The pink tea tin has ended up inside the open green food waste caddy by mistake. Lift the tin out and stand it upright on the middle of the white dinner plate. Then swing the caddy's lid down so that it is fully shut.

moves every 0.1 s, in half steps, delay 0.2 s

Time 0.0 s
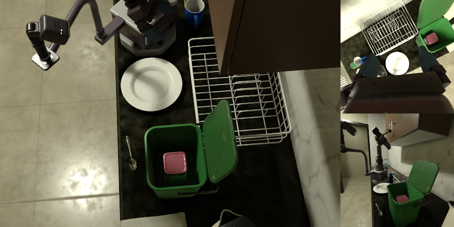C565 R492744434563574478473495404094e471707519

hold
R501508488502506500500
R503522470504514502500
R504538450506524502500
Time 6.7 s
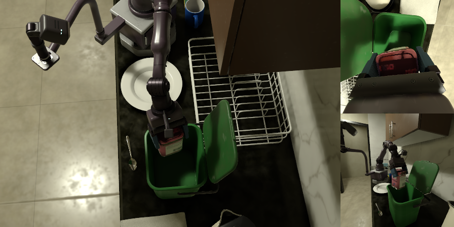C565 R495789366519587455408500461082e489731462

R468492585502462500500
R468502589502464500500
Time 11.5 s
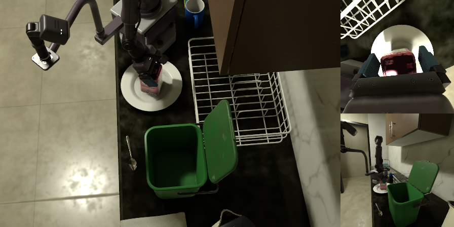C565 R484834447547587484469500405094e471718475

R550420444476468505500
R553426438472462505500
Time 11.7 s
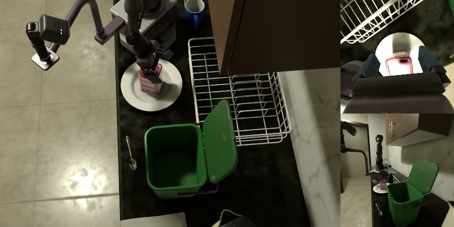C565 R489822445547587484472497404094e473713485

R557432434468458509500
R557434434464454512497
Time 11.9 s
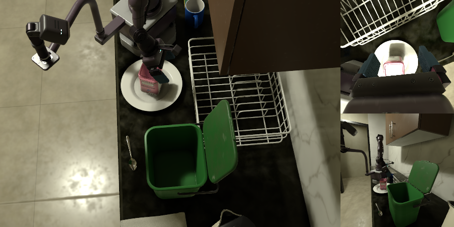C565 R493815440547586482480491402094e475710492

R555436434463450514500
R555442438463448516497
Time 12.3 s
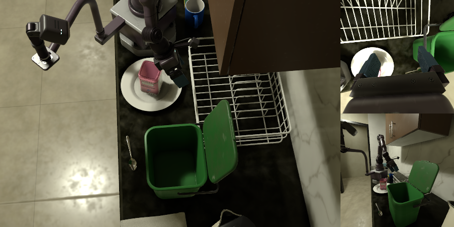C565 R506799425547585477518465408091e477710494

R550456446463446518500
R548460446463448520500
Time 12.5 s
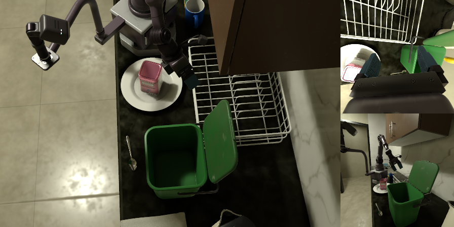C565 R512793418546585474538455420089e478710492

R548462448463448522500
R546462450463448524495
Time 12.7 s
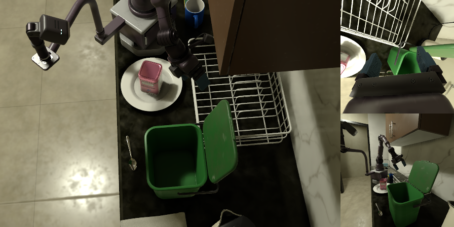C565 R516790414546584472552449432086e480711490

R544464452465448523500
R542466454467450521500
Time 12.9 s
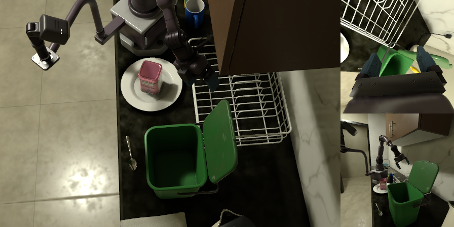C565 R521785408545584470568446451086e482712487

R534472463473460517500
R525480473481470513500
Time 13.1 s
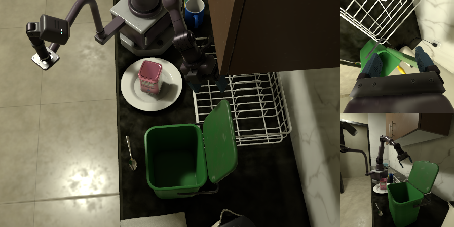C565 R527780401544584467583448478081e484714485

R513490485488484508500
hold
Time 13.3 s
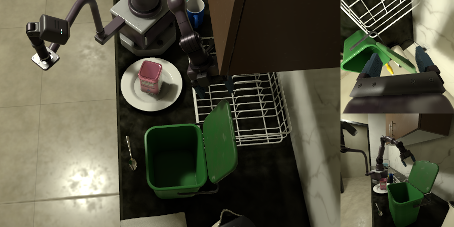C565 R531778398543583465587452494081e485715482

hold
R500500500
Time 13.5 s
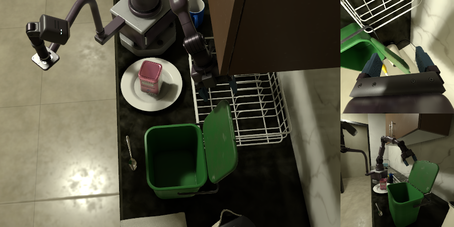C565 R533776395543583464590456506081e486716480

hold
R500500494
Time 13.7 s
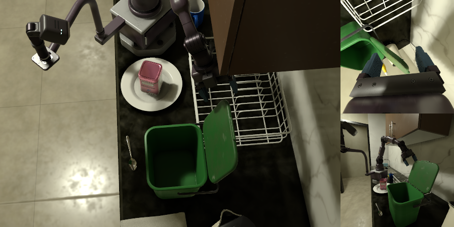C565 R533776395543583464590456506081e486716481

R501500472500498500500
R502502450
R503502434
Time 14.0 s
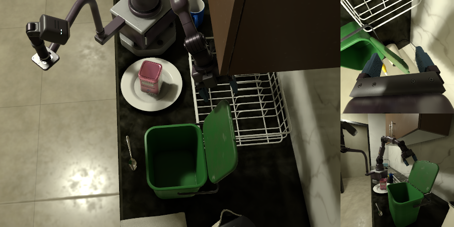C565 R533776395543583464590456506081e486716480

R497500430500500500489
R475494439
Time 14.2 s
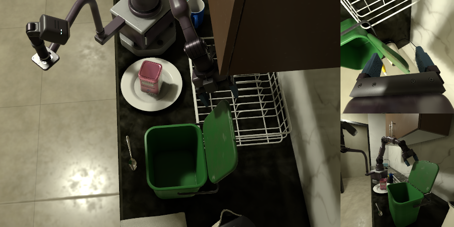C565 R533776390543583464590456507081e487719476

R454490452500500498479
R436490463
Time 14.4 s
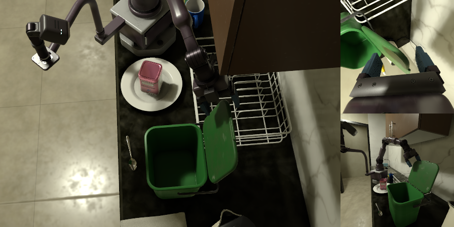C565 R533776382543583465590457507079e489724470

R425498467500502500487
R419502467
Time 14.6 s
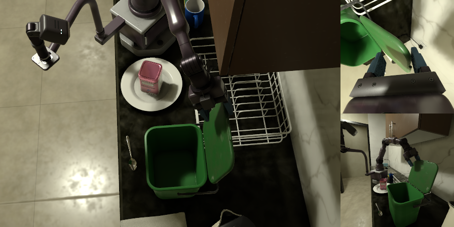C565 R529775377544583465589456507058e487726466

R414504466500500500500
R412510466500500498500
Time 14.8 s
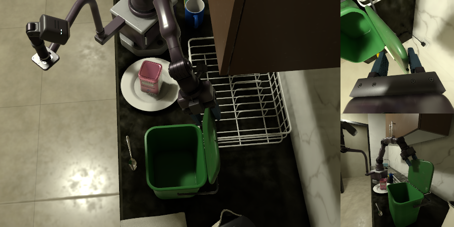C565 R521774373544583465589456507045e484727464

R414520464502500494508
R420534461502500494500
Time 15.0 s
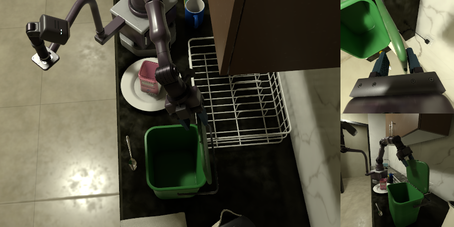C565 R512775370544583465589456507045e480729461

R428544463502498494513
R441554466502498494500
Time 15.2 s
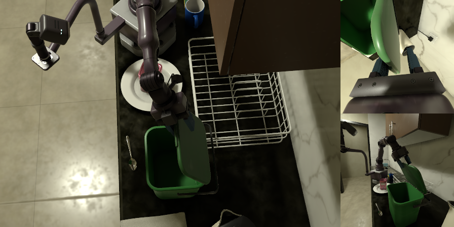C565 R503777366545582465589454506052e476732458

R451560468504498494507
R463562474
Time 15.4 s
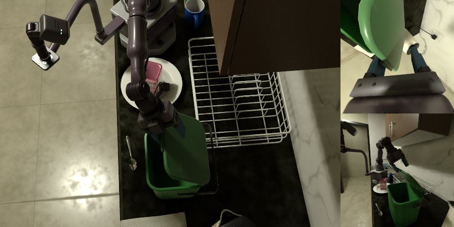C565 R495781362547581466587452507065e472737454

R473560483502500496500
R480554491502500496500
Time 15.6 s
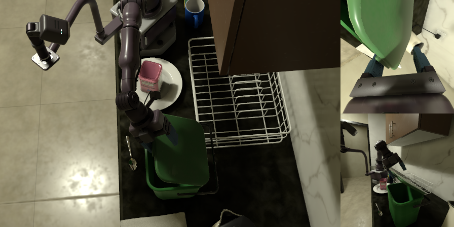C565 R489788358549581468586450507072e468744449

R482550495502500496500
R484542497
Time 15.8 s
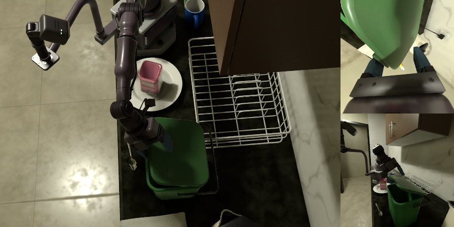C565 R486794357551580468586449506072e466749447

R484538499
R486532501500498500500
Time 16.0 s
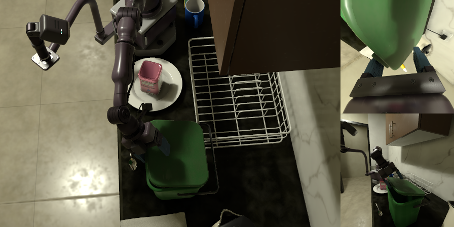C565 R484800356552580469585447506072e465752446

R488532501e500516494
R492532498
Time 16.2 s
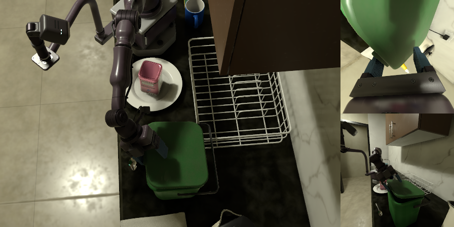C565 R482804356552580469585447506072e464754445

R496534500
R496532500
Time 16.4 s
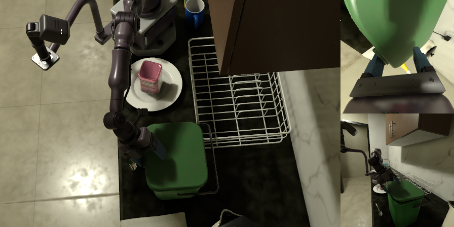C565 R481807356552579470584447507072e463755444

R498528500
R500526500
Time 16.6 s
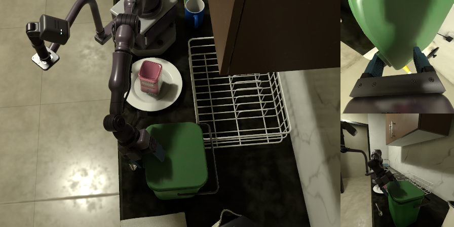C565 R481811356552580470584447507072e463757444

R500528500
hold
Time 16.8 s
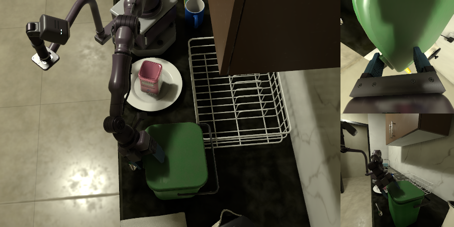C565 R480813356553579469584447507073e463758443

hold
R494500500500502504519
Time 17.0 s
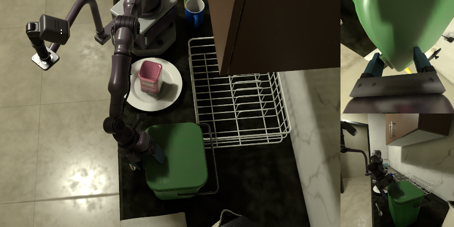C565 R480814356553579469584446507074e463759443

R486480503500502506521
R474448507495504512500e511450518
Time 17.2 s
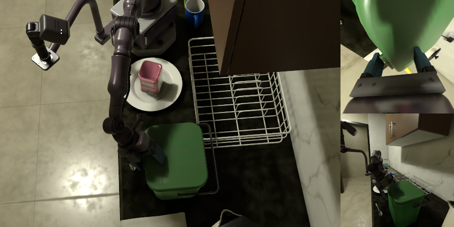C565 R480814356554578469583445507074e462759443

R465426514491506516500e515424529
R459416518489506518500
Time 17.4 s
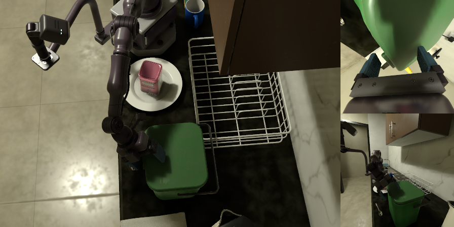C565 R479813356553579469584447506094e462758444

R459418520489506518500
R467430517489506516500
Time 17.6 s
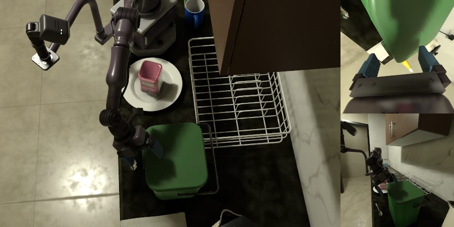C565 R476808357549581466587450506094e464750447

R474448511493504512500
R486474507496502506500
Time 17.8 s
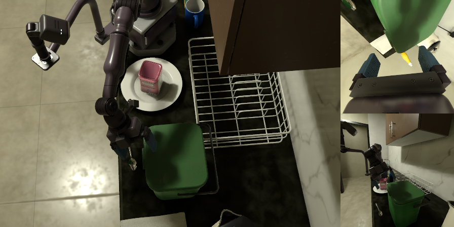C565 R471796359541582461591458506094e464742451

R496492502
R500500500
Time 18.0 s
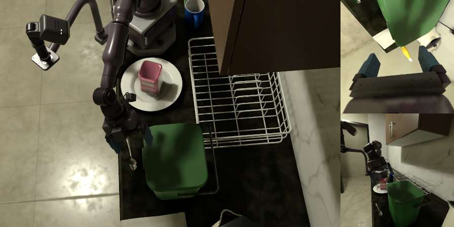C565 R468791361536583457593463506094e465737454

hold
hold
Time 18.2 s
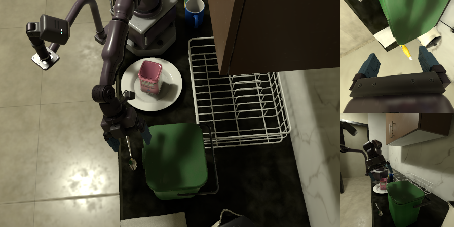C565 R467789361535583457593463506094e465736455

hold
hold
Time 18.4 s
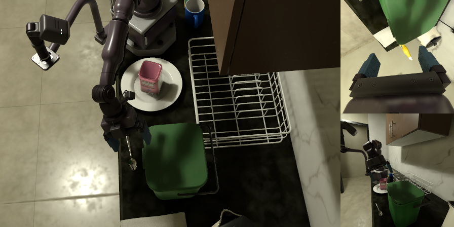C565 R467789361535583457593463506094e465737455

hold
hold
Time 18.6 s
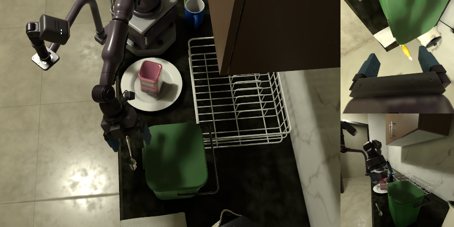C565 R467789361535583457593463506094e465737455

hold
hold
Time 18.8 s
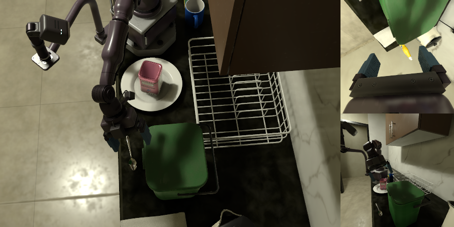C565 R467789361535583457593463506094e465737455

done
